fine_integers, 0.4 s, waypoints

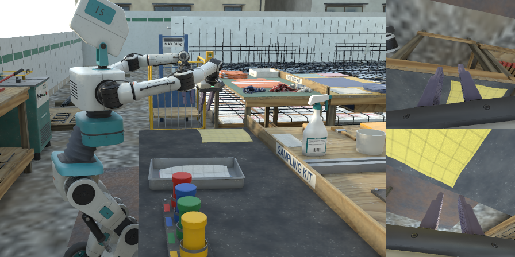R 595 -21 130, 0 41 -91, -100 0 0, 32. L 596 178 131, 0 -22 -97, 100 0 1, 32. Base. Camera -393 -1921 558, 42 87 -24, 90 -44 0
59478,-2130,13011,-19856,19956,4252,3227,59634,17849,13137,21028,20967,-2328,3241,0,0,0

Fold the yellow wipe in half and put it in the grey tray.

59468,-2127,13023,-19859,19954,4249,3227,59602,17833,13186,21027,20962,-2325,3241,571,-5,-489
